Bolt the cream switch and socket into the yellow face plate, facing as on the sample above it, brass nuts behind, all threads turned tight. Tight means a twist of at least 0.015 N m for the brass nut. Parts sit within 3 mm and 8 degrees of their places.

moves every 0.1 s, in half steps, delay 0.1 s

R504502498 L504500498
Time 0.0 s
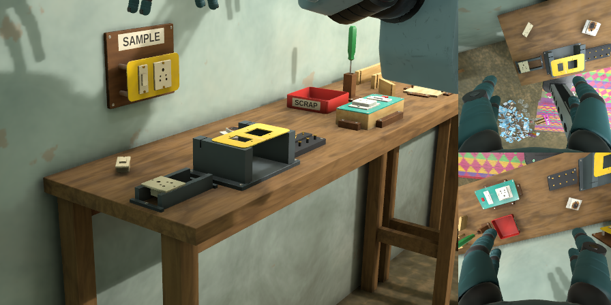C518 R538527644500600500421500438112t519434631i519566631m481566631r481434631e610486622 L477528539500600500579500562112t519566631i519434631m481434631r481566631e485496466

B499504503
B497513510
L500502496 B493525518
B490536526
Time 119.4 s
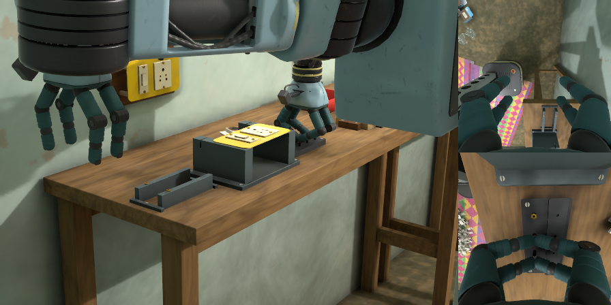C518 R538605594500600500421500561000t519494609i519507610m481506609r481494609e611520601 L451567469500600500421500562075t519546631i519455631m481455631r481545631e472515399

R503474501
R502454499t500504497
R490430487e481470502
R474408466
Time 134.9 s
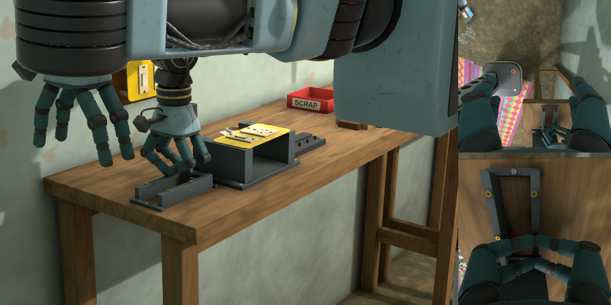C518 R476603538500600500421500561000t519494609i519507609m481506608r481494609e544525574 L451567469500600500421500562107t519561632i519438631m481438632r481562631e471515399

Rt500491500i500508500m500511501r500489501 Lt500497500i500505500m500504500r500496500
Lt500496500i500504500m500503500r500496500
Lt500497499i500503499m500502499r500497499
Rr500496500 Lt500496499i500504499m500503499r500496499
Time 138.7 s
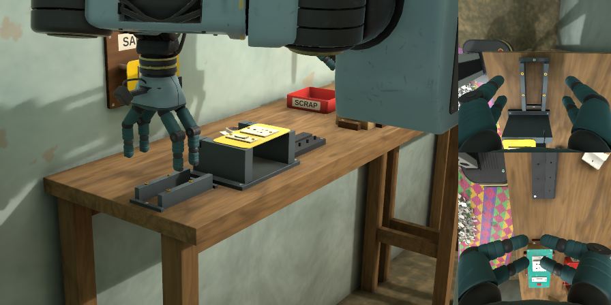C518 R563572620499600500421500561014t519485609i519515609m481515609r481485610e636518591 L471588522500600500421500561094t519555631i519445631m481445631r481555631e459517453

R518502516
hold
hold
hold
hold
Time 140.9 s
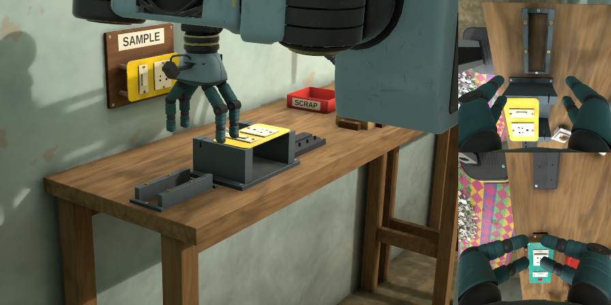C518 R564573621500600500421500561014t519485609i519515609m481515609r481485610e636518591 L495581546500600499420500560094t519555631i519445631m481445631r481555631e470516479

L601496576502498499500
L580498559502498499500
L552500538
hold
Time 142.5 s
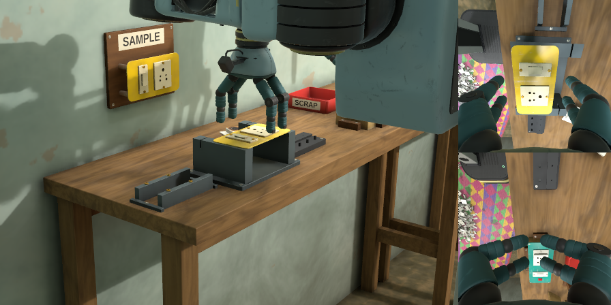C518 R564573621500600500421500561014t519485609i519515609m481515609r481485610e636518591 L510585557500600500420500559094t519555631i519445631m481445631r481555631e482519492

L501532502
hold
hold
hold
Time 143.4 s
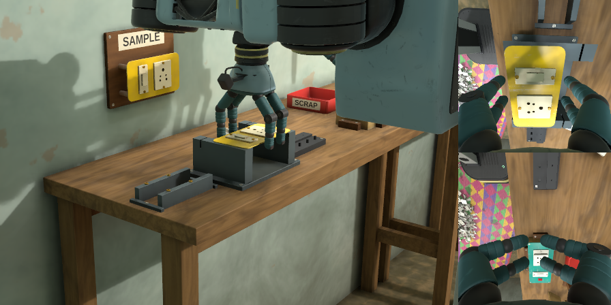C518 R564573621500600500421500561014t519485609i519515609m481515609r481485610e636518591 L509590557500600500420500559087t519551631i519448631m481448631r481552631e482521492

hold
Li500503499m500503499r500497499
Lt500496499i500504499m500504500r500496500
Lt500499500i500502500m500501500r500499500
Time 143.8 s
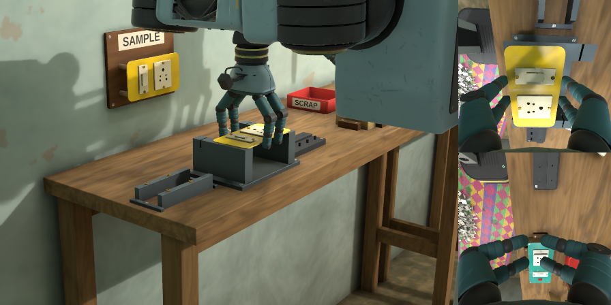C518 R564573621500600500421500561014t519485609i519515609m481515609r481485610e636518591 L509590557500600500420500559078t519547631i519453631m481453631r481547631e482521492

Lt500495501i500507501m500507501r500493501
Lt500492501i500513501m500512501r500488501
Lm500512500r500488500
hold
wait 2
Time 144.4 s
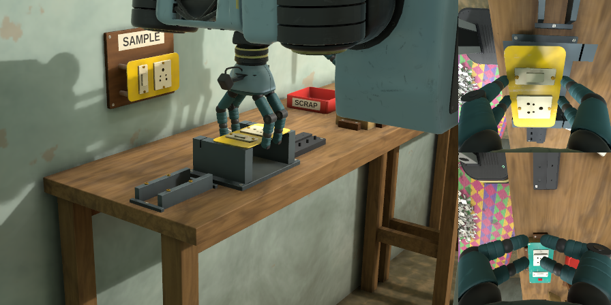C518 R564573621500600500421500561014t519485609i519515609m481515609r481485610e636518591 L509590557500600500420500559075t519546631i519454631m481454631r481546631e482521492

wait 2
L502500504
L502496504
L502490504
L503484503
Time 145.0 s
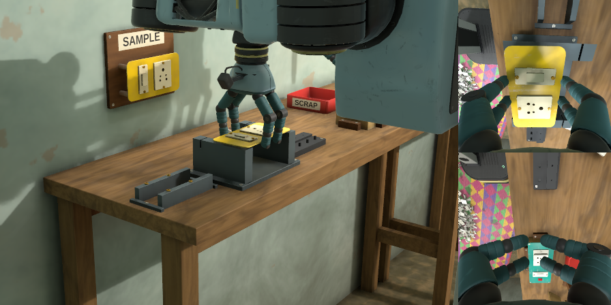C518 R564573621500600500421500561014t519485609i519515609m481515609r481485610e636518591 L509588558500600500420500559075t519546631i519454631m481454631r481546631e482521492

L503478503
L503472503498500501500
L497468497
L466472471
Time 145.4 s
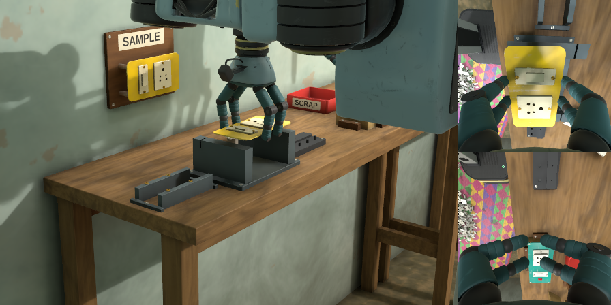C518 R564573621500600500421500561014t519485609i519515609m481515609r481485610e636518591 L509584557500600500420500559075t519546631i519454631m481454631r481546631e481519492

L430480439500502500500e421472414
Re490498507 L403490414e404476385
L390498402
L388500398498502501500
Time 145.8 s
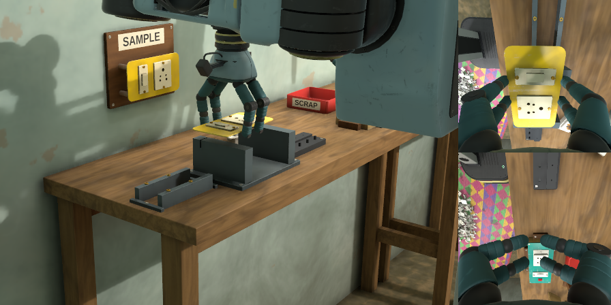C518 R564572621500600500421500561014t519485609i519515609m481515609r481485610e636518591 L496582546500600501420500560075t519546631i519454631m481454631r481546631e470515479

L388508398
L397526405
L410546415498502501500
L437560436
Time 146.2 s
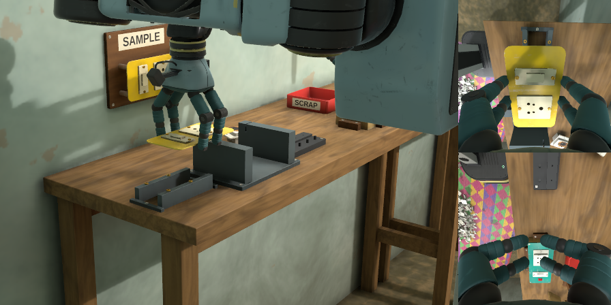C518 R564573621500600500421500561014t519485609i519515609m481515609r481485610e636518591 L477586529500600500421500561075t519546631i519454631m481454631r481546631e461516462

L463560460498502501500
L485544480
hold
hold
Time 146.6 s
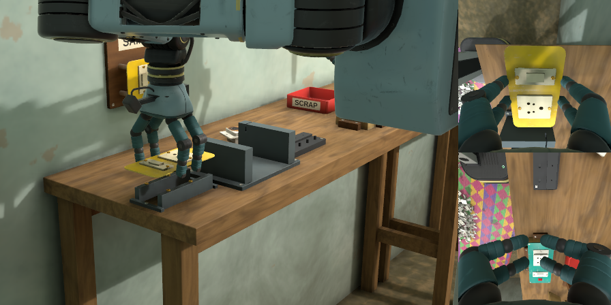C518 R564573621500600500421500561014t519485609i519515609m481515609r481485610e636518591 L474593525500600500421500562075t519546631i519454631m481454631r481546631e460519457

hold
hold
hold
hold
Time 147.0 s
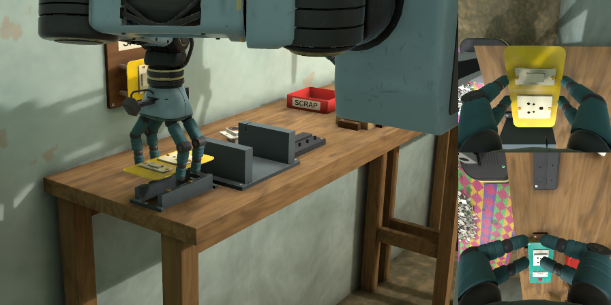C518 R564573621500600500421500561014t519485609i519515609m481515609r481485610e636518591 L474593525499600500421500562075t519546631i519454631m481454631r481546631e460519457

hold
hold
hold
hold
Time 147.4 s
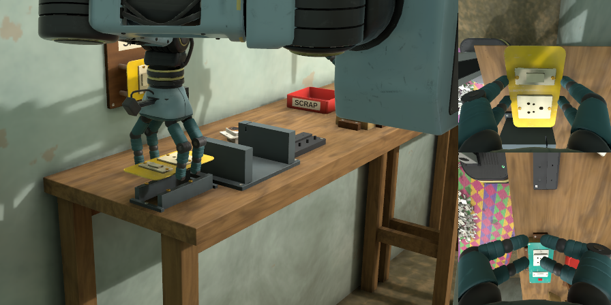C518 R564573621500600500421500561014t519485609i519515609m481515609r481485610e636518591 L474593525499600499421500562075t519546631i519454631m481454631r481546631e460519457

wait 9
L503504501
L503510501
L503514501502500499500
L503516501
L503516501
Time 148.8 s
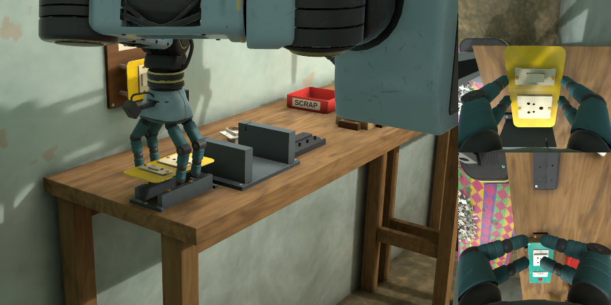C518 R564573621500600500421500561014t519485609i519515609m481515609r481485610e636518591 L474595525500600500421500562075t519546631i519454631m481454631r481546631e460520457

L503516501
L503516501
L503516501
L503516501
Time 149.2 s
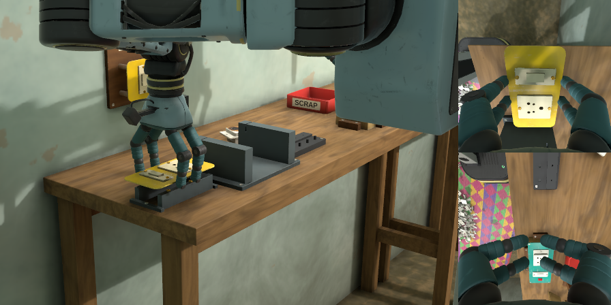C518 R564573621500600500421500561014t519485609i519515609m481515609r481485610e636518591 L474597525500600500421500561075t519546631i519454631m481454631r481546631e460521457

L503516501
L503516501
L503514501
L503510501
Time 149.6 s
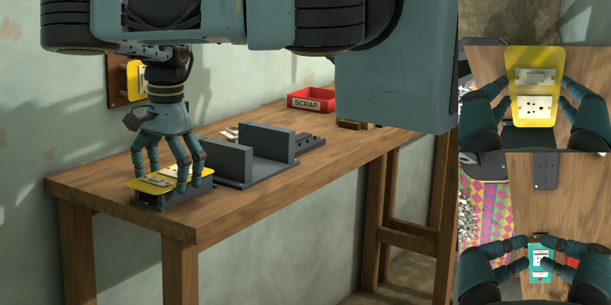C518 R564573621500600500421500561014t519485609i519515609m481515609r481485610e636518591 L474600525500600500421500562075t519546631i519454631m481454631r481546631e460522457

hold
hold
hold
hold
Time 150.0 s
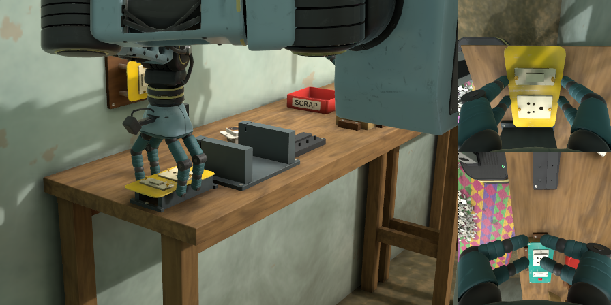C518 R564573621500600500421500561014t519485609i519515609m481515609r481485610e636518591 L474600525500600500421500562075t519546631i519454631m481454631r481546631e460523457

Lt500495500i500507500m500507500r500493500
Lt500499500i500502500m500502500r500498500
Lt500502500i500498500m500498500r500502500
Lt500504500i500496500m500496500r500504500
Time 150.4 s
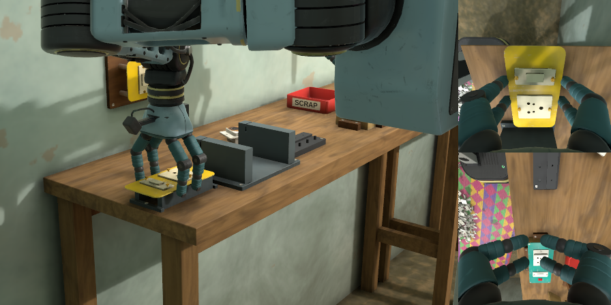C518 R564573621500600500421500561014t519485609i519515609m481515609r481485610e636518591 L474600525500600500421500562078t519547631i519453631m481453631r481547631e460523457

Lt500506500i500494500m500494500r500506500
Lt500506500i500494500m500494500r500506500
Lt500504500i500496500m500496500r500504500
hold
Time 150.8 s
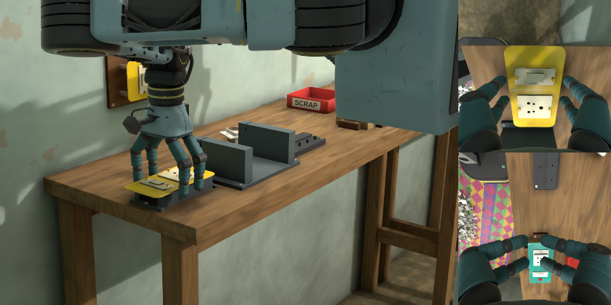C518 R564573621500600500421500561014t519485609i519515609m481515609r481485610e636518591 L474600525500600500421500562090t519553631i519447631m481447631r481553631e460523457

L501500502
L501492502
L503482501
L503470503
L503466503
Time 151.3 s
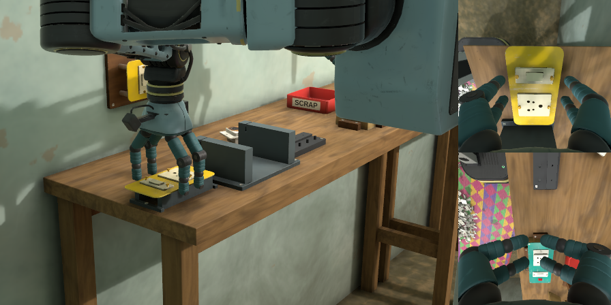C518 R564573621500600500421500561014t519485609i519515609m481515609r481485610e636518591 L474598525500600500421500562090t519553631i519447631m481447631r481553631e460521457

L503474501
hold
hold
hold
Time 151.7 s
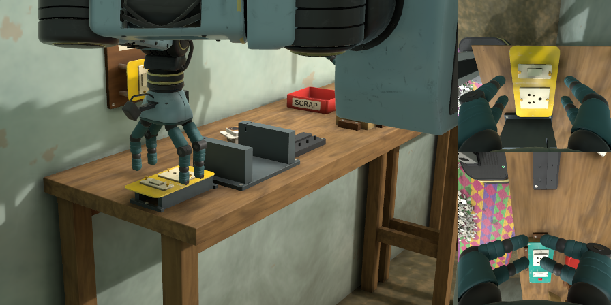C518 R564573621500600500421500561014t519485609i519515609m481515609r481485610e636518591 L474594525500600500421500562090t519553631i519447631m481447631r481553631e460520456

hold
L503500507499478498500t500493500i500508500m500507500r500493500
L505500511501456497500t500489496i500511495m500511495r500489495
L507500512504440498500t500489495i500511494m500511494r500489494
L507500512504434498500t500487486i500514486m500513486r500487486e495498478
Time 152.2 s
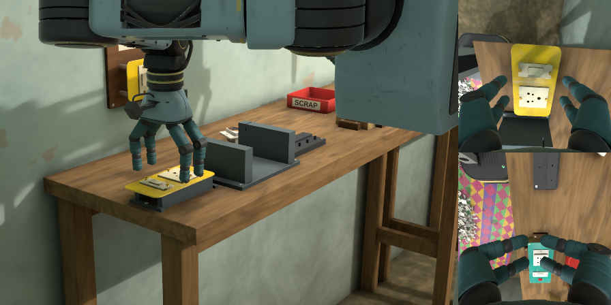C518 R564573621500600500421500561014t519485609i519515609m481515609r481485610e636518591 L474594526501600501411500546071t519543629i519456629m481456629r481544629e460520457

L507500512504432498500t500485484i500516484m500516484r500484484
L507498512504432498500t500487485i500514485m500514485r500486485
L507498510504432500500t500490490i500510489m500510489r500490489
L507498510504432500500t500491494i500508493m500509493r500491493
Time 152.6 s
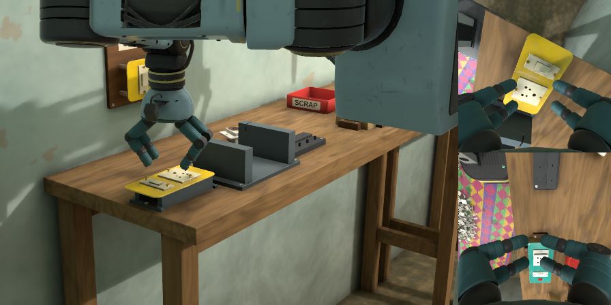C518 R564573621500600500421500561014t519485609i519515609m481515609r481485610e636518591 L475594528500600503400500510039t519528612i519473613m481472613r481528613e460520457

L506500508503432501500t500491497i500508496m500508496r500492496
L505500507503432501500t500490498i500510498m500510498r500490498
L507500506503432501500t500495500i500506500m500506500r500494500
L507500506504432500500t500495500i500505500m500505500r500495500
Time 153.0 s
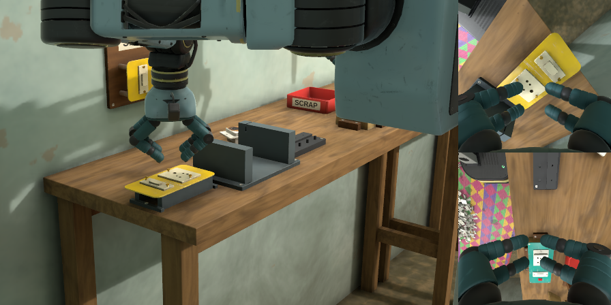C518 R564573621500600500421500561014t519485609i519515609m481515609r481485610e636518591 L475593529499600505403500477021t519518609i519481609m481480609r481520609e460520458

L508500503504432500500t500499500i500501500m500501500r500499500
L507500501503432503500t500498499i500503498m500503498r500497498e494498476
L509500500503432503500t500499500i500502500m500503500r500497500
L509500500502434504500t500498500i500503499m500503499r500497499
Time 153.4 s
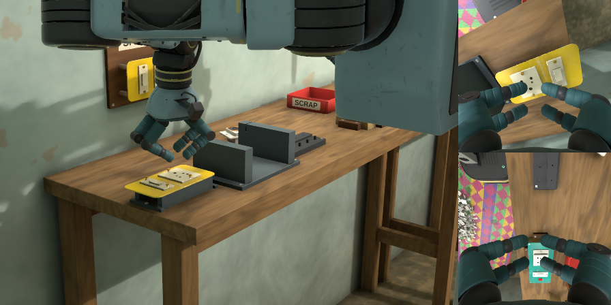C518 R564573621500600500421500561014t519485609i519515609m481515609r481485610e636518591 L476593529495600506421500438015t519515608i519484608m481484608r481516608e460521458

L509498500501444502500t500497499i500504498m500504498r500496498
L507500501501456502500t500500501i500500501m500500501r500500501
L507500501503466501500i500500501m500500501r500500501
L519500509503476501500t500501501e499562472
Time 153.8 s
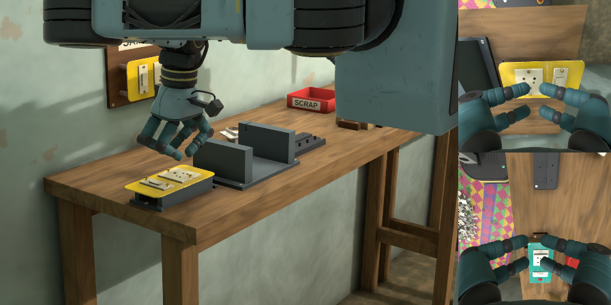C518 R564573621500600500421500561014t519485609i519515609m481515609r481485610e636518591 L477593529493600505441500419012t519514609i519486608m481486608r481514608e461521459

L514500507503474501500e517648460
L508500503502462504500e557722462
L497502493500446504500e594734470
L491506484499450503500e585672474
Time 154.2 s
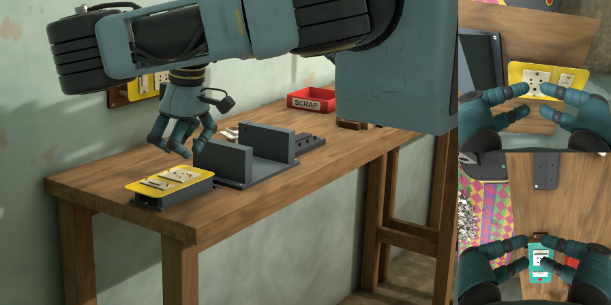C518 R564572621500600500421500561014t519485609i519515609m481515609r481485610e636518591 L480592531492599506452501412012t519514609i519486609m481486609r481514609e468548458

L493508484e554596474
hold
hold
L503502501499498503500
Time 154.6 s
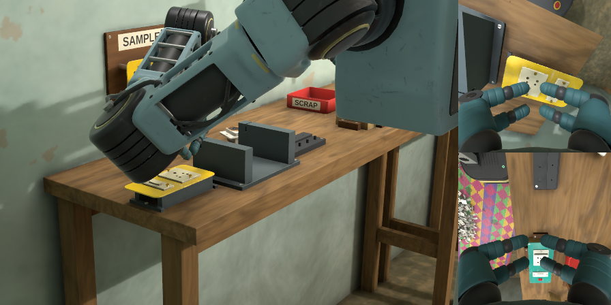C518 R564573621500600500421500561014t519485609i519515609m481515609r481485610e636518591 L478592529490599504469500405012t519514609i519486609m481486609r481514609e475560458

L503502501
hold
hold
hold
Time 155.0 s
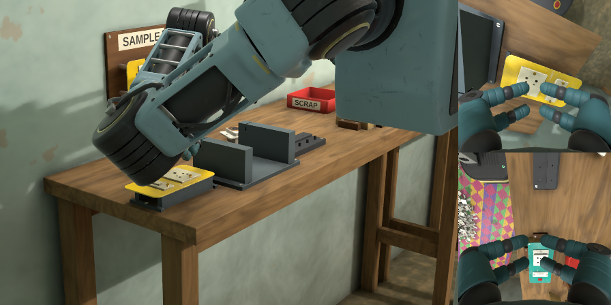C518 R564573621500600500421500561014t519485609i519515609m481515609r481485610e636518591 L478592528489599503470500405012t519514609i519486609m481486609r481514609e475560458

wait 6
L503520503
L505536502
L505542502
L503536503
L503526503
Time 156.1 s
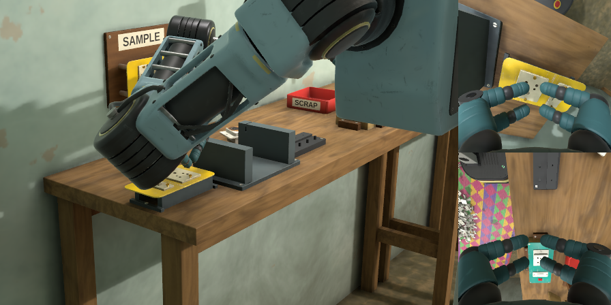C518 R564573621500600500421500561014t519485609i519515609m481515609r481485610e636518591 L479598529489599503470500405012t519514609i519486609m481486609r481514609e476562457

L503520501
hold
L503508501
hold
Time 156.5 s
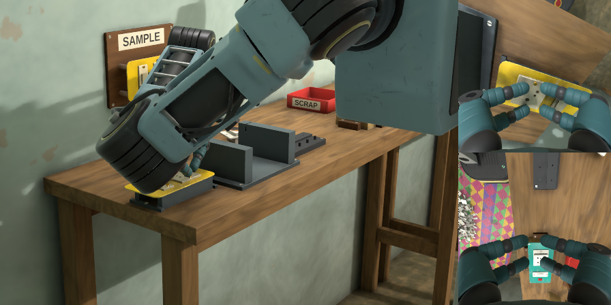C518 R564573621500600500421500561014t519485609i519515609m481515609r481485610e636518591 L479600529489599503470500405012t519514609i519486609m481486609r481514609e477562456

hold
hold
Lt500495500i500505500m500505500r500495500
L503500501500502500500
Lt500495500i500505500m500505500r500495500
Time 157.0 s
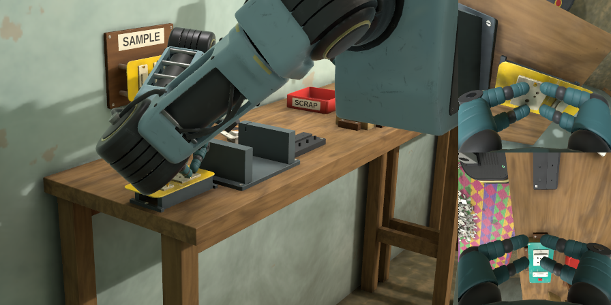C518 R564573621500600500421500561014t519485609i519515609m481515609r481485610e636518591 L479600529489599503470500405009t519512609i519487609m481487609r481513609e477562456

Lt500495500i500505500m500505500r500495500
L503502501t500495500i500505500m500505500r500495500
Li500505500m500505500r500495500
Lt500497498i500504497m500504497r500496497
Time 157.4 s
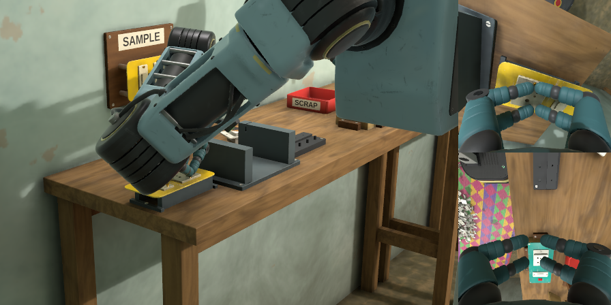C518 R564573621500600500421500561014t519485609i519515609m481515609r481485610e636518591 L479600529490599503469500405000t519506610i519493610m481493609r481507609e477562456

L503504503500508500500t500498498i500503498m500503498r500497498
L506504508500548500500t500496497i500506496m500506496r500494496
L511502515500596500500t500492494i500512491m500512491r500488491
L517502519500632500500t500488490i500517484m500517485r500483485
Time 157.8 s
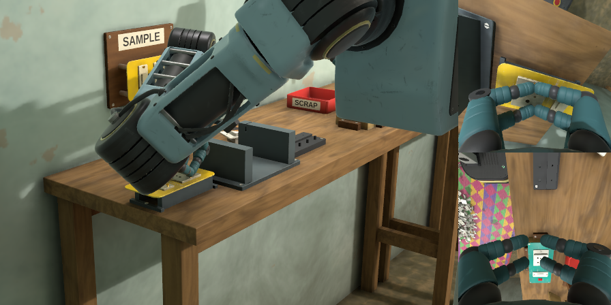C518 R564573621500600500421500561014t519485609i519515609m481515609r481485610e636518591 L479600530491599506449500414000t519506609i519493609m481494609r481505609e475561456

L521502517500650500500r500484485
L523502514500658500500m500516485
L526502508502660499500i500518484
L528502503502660499500
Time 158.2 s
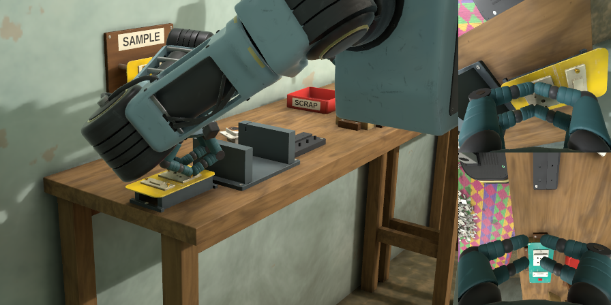C518 R564573621500600500421500561014t519485609i519515609m481515609r481485610e636518591 L482600532497599510404500471000t519506609i519493609m481495608r481505608e471556455

L527502497502660499500
L525502491500660500500
L523502488500660500500
L519502483500660500500
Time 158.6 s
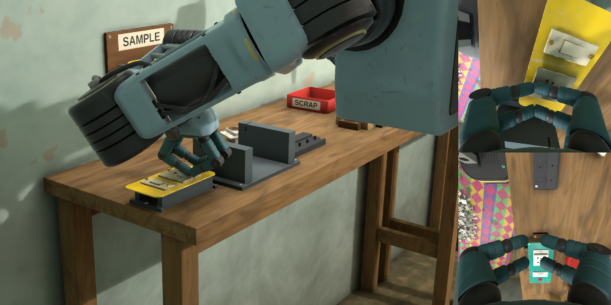C518 R564573621500600500421500561014t519485609i519515609m481515609r481485610e636518591 L486600531506599509417500556000t519506609i519493609m481495608r481505608e468551455

L515502480500660500500
L510502478500660500500
L505502476499660498500
L499502477499660498500
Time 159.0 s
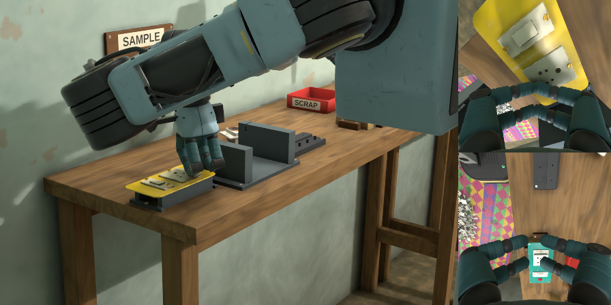C518 R564573621500600500421500561014t519485609i519515609m481515609r481485610e636518591 L488600527511599500502500600000t519506609i519493610m481495608r481505608e466547456

L494502476499660498500
L488502481500660500500
L484502483500660500500
L480502489500660500500
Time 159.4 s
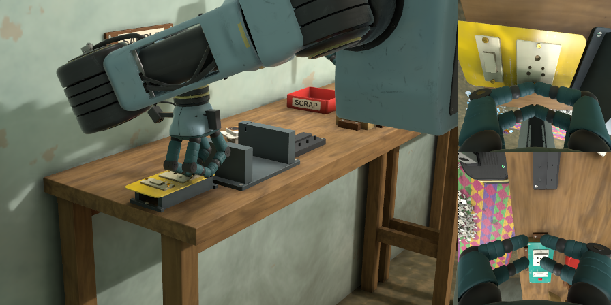C518 R564573621500600500421500561014t519485609i519515609m481515609r481485610e636518591 L487600524508599492572500569000t519506609i519493610m481495608r481505608e465542458

L480502494500660500500
L478502499498660501500
L477502503498660501500
L478502510498660501500
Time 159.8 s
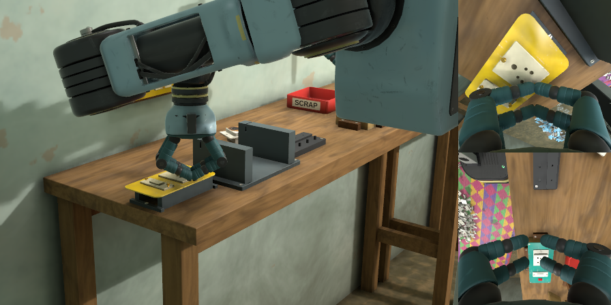C518 R564573621500600500421500561014t519485609i519515609m481515609r481485610e636518591 L483600522498599489599500488000t519506609i519493610m481495608r481505608e464538459

L480502515500652500500
L488502512500610500500
L494502507498562501500i500518482
L499502503498526501500
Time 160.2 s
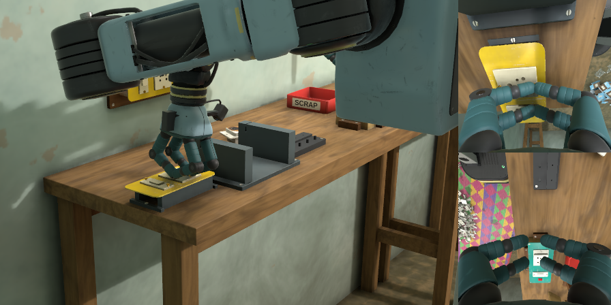C518 R564573621500600500421500561014t519485609i519515609m481515609r481485610e636518591 L480600524491599493562500421000t519506609i519493610m481495608r481505608e463535459

hold
hold
hold
Lt500491493i500514487m500512489r500488489
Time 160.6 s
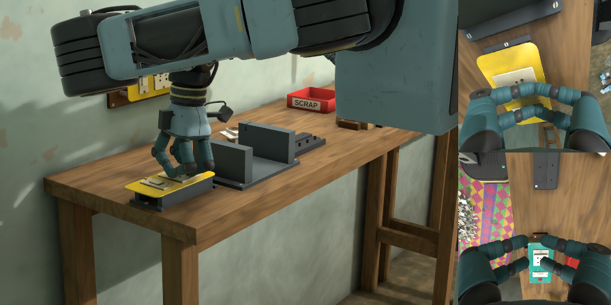C518 R564573621500600500421500561014t519485609i519515609m481515609r481485610e636518591 L479600524491599493559500419000t519506609i519493610m481495608r481505608e463535459

L503500501500498500500t500497498i500505496m500504497r500495497
L504494500500484500500t500501500i500499500m500499500r500501500
L505490498500464500500t500503500i500496500m500497500r500503500
L511490495500426500500t500508500i500491500m500492500r500508500
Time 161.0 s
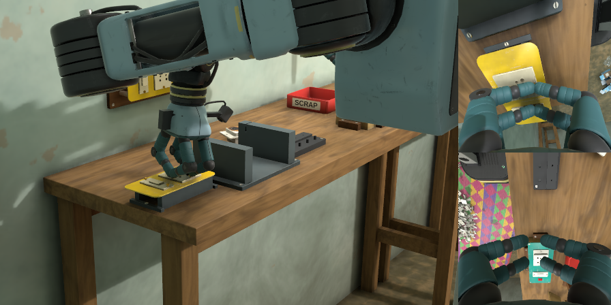C518 R564573621500600500421500561014t519485609i519515609m481515609r481485610e636518591 L480600524491599493565500424000t519507609i519492610m481493609r481507609e463535459

L516494493500390500500t500508500i500493500r500508500
L523500492500366500500t500506500m500494500
L524502494500354500500i500498499
L526502500500350500500
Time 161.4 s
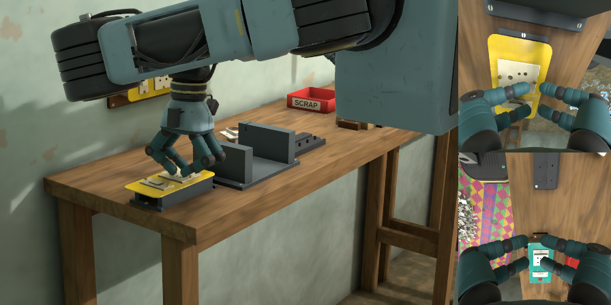C518 R564573621500600500421500561014t519485609i519515609m481515609r481485610e636518591 L482599522498599489598500479013t519514609i519486610m481486609r481514609e463537459

L526502504500348500500
L524502509498348501500
L523502512498348501500
L521500517500348500500e503530466
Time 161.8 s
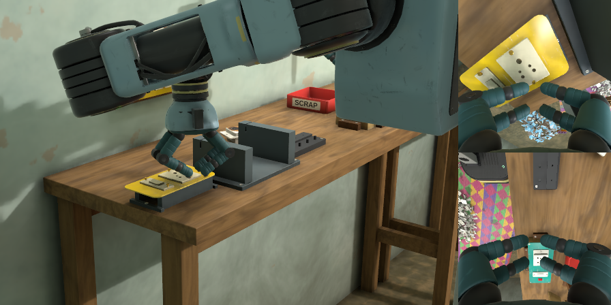C518 R564573621500600500421500561014t519485609i519515609m481515609r481485610e636518591 L486599523506599490586500551013t519515609i519485609m481486609r481515609e464541458

L516502521500346500500
L512502523500346500500
L507502525500348500500
L502502525500348500500
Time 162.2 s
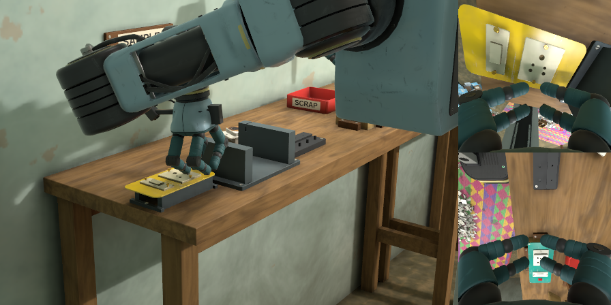C518 R564573621500600500421500561014t519485609i519515609m481515609r481485610e636518591 L488599526511599498519500598013t519515609i519485609m481486609r481515609e466546456

L498502525500348500500
L493502523500348500500
L487502521500346500500
L483502516500346500500
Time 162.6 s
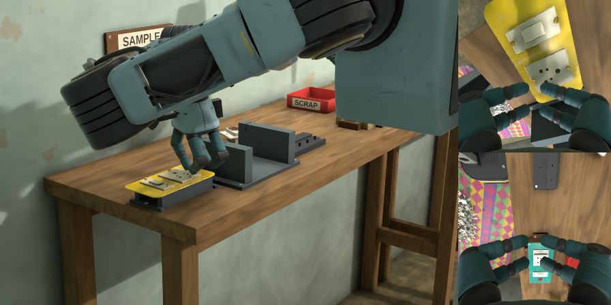C518 R564573621500600500421500561014t519485609i519515609m481515609r481485610e636518591 L487599531508599508431500572013t519515609i519485609m481486609r481515609e468550455

L481502512500346500500
L479502507500348500500
L479502503500348500500
L480502498500348500500
